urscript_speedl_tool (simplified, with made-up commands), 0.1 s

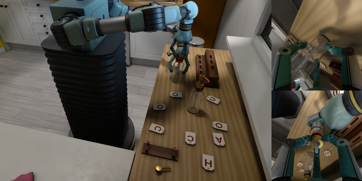R 250 520 933, 0 100 0, 99 0 -14, 35, tips 0 -25 147, 22 13 147, -22 13 147. L 254 645 948, -20 72 -66, 20 69 69, 58, tips 0 32 145, 34 -20 146, -35 -19 146. Base. Camera 701, 0 64 77, 100 0 0

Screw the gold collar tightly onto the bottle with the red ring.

right: speedl(in_tool([-0.001, -0.001, 0.005, -0.03, 0.01, 1.03]), a=5)
right: rq_move(223)
right: set_thumb([0.000, 0.034, -0.010])
right: set_index([-0.048, -0.029, -0.013])
right: set_middle([0.038, -0.025, -0.019])
left: speedl(in_tool([0.000, 0.000, 0.000, 0.00, 0.00, 0.00]), a=5)
left: rq_move(178)
left: set_thumb([0.000, 0.000, 0.000])
left: set_index([0.000, 0.000, 0.000])
left: set_middle([-0.009, -0.002, 0.000])
set_base([0.000, 0.000, 0.00])
